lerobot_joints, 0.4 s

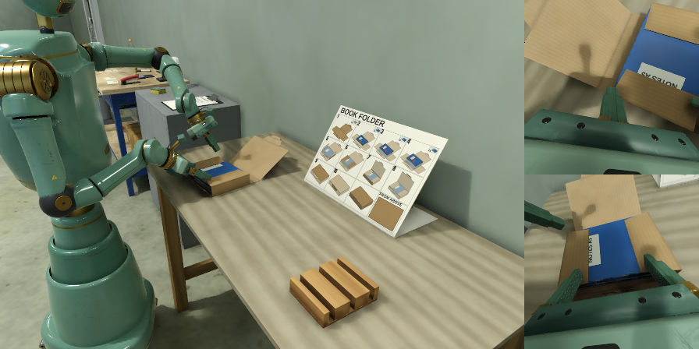R joints 6 15 -34 115 18 -62 -150, 458 -53 55, 73 38 -56, 46 -89 0, 110. L joints 91 32 -117 103 58 -53 -125, 528 105 76, 49 -23 -84, -74 -63 -26, 0. Torso joints 388. Base. Camera 482 -1236 592, 15 89 -43, 99 -17 -1
{"right_j1.pos": 6.0, "right_j2.pos": 14.8, "right_j3.pos": -34.1, "right_j4.pos": 115.1, "right_j5.pos": 18.5, "right_j6.pos": -61.5, "right_j7.pos": -149.7, "right_grip.pos": 100, "left_j1.pos": 91.2, "left_j2.pos": 32.5, "left_j3.pos": -117.0, "left_j4.pos": 102.8, "left_j5.pos": 58.5, "left_j6.pos": -52.6, "left_j7.pos": -124.8, "left_grip.pos": 0, "t1.pos": 388.4, "forward.pos": 0.0, "left.pos": 0.0, "turn_left.pos": 0.0}

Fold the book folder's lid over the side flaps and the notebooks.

{"right_j1.pos": 6.1, "right_j2.pos": 14.8, "right_j3.pos": -34.0, "right_j4.pos": 114.7, "right_j5.pos": 19.2, "right_j6.pos": -61.6, "right_j7.pos": -149.6, "right_grip.pos": 100, "left_j1.pos": 82.7, "left_j2.pos": 44.0, "left_j3.pos": -111.9, "left_j4.pos": 95.4, "left_j5.pos": 41.9, "left_j6.pos": -26.4, "left_j7.pos": -130.3, "left_grip.pos": 0, "t1.pos": 388.2, "forward.pos": -0.1, "left.pos": 0.0, "turn_left.pos": 0.0}
